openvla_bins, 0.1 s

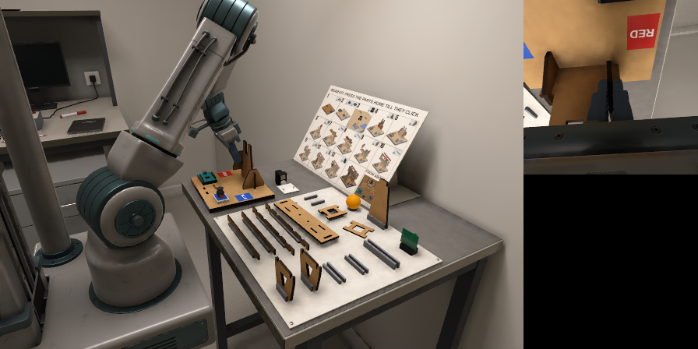R -79 -51 1093, 33 78 53, -41 -39 83, 5. Base. Camera 1370, -1 -90 -43

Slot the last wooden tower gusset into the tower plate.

128 130 129 128 128 128 0 128 128 128
